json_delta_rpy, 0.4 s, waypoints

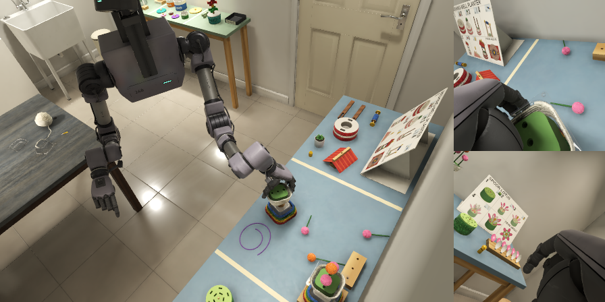R 449 -307 218, 49 -13 -86, 87 12 48, 32, tips 15 14 125, 23 79 126, 5 43 74, -11 40 66, -27 37 59. L 633 289 192, 8 -20 -98, -3 -98 20, 91, tips 15 16 121, 25 -92 126, 5 -89 126, -14 -88 122, -36 -85 108. Base. Camera 1217 -25 1151, -66 16 -73, 37 92 -13

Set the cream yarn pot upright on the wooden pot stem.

{"right": {"position": {"x": 0.1, "y": 0.4, "z": -0.2}, "rotation": {"roll": 0.3, "pitch": 0.3, "yaw": -0.3}, "grip": 0.34, "thumb": {"thumb_x": 0.6, "thumb_y": 0.8, "thumb_z": -0.9}, "index": {"index_x": -0.2, "index_y": -0.1, "index_z": 0.0}, "middle": {"middle_x": 0.0, "middle_y": 0.0, "middle_z": 0.1}, "ring": {"ring_x": -0.1, "ring_y": 0.0, "ring_z": 0.1}, "little": {"little_x": -0.3, "little_y": 0.0, "little_z": -0.5}}, "left": {"position": {"x": -25.0, "y": 25.5, "z": -28.8}, "rotation": {"roll": 5.9, "pitch": 6.7, "yaw": 12.7}, "grip": 0.78, "thumb": {"thumb_x": -1.6, "thumb_y": -9.5, "thumb_z": 1.7}, "index": {"index_x": 2.0, "index_y": 6.4, "index_z": 0.8}, "middle": {"middle_x": 1.0, "middle_y": 15.0, "middle_z": -2.0}, "ring": {"ring_x": 0.0, "ring_y": 2.5, "ring_z": -0.3}, "little": {"little_x": -6.9, "little_y": 1.3, "little_z": 0.4}}, "base": {"forward": 0.2, "left": 0.3, "turn_left": 0.0}}
